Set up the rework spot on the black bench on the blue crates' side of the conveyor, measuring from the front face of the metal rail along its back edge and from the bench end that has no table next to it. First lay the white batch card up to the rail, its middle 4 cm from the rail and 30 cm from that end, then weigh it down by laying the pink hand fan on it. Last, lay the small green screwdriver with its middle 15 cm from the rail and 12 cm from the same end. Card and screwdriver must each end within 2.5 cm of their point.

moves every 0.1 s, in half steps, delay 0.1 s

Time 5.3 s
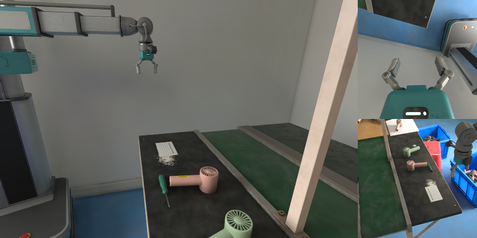C518 R462514459500600500414500448070e437465457

hold
R501500494500494500500
R503500483500486500500
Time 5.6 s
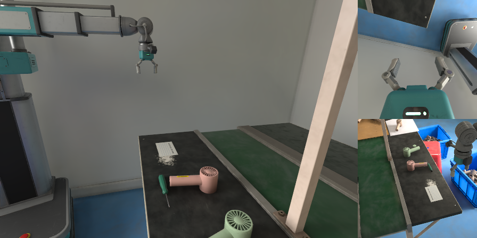C518 R462514459500600500415500448070e437465457

R504500472500476500500
R507500465500468500500
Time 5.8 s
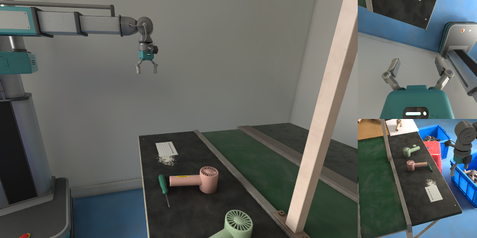C518 R462514457500600500418500442070e437465456

R507500462500462500500
R508500460500462500500
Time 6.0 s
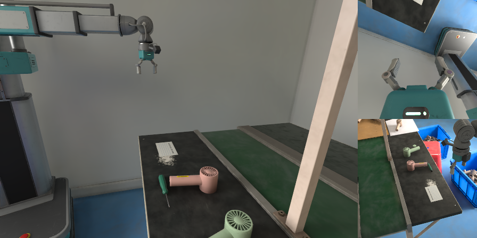C518 R463514453500600500426500432070e438465453

R508500460500462500500
R507500462500462500500
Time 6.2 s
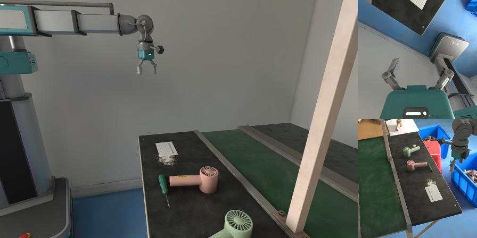C518 R464514448500600500437500423070e438465449

R506500461500462500500
R506500461500464500500
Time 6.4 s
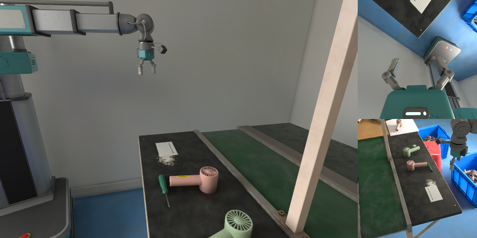C518 R464514444500600500448500414070e439465445

R508500460500464500500
R508500460500462500500
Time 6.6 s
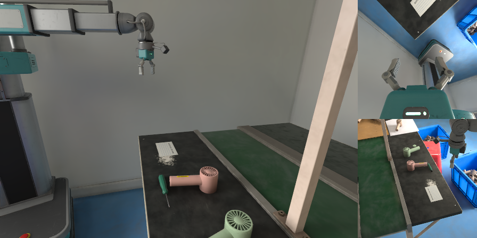C518 R465514441500600500457500409070e440465442

R506500461500462500500
R507500462500462500500
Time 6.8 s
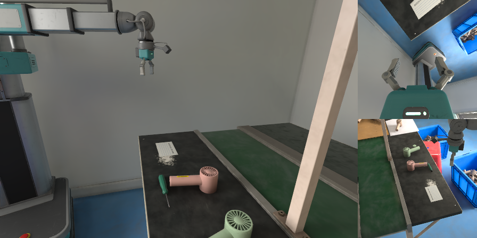C518 R466514436500600501474501403070e441465438

R508500460499462498500
R508500460499464498500
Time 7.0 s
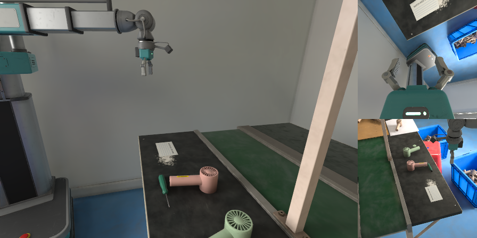C518 R467514432500600501488501401070e442465434

R506500461500464500500
R507500462500462500500
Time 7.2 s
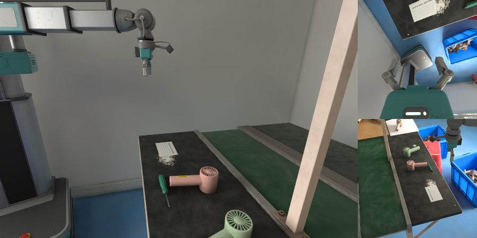C518 R467514427500600500501500400070e442465430

R506500468500466500500
R506500474498476501500
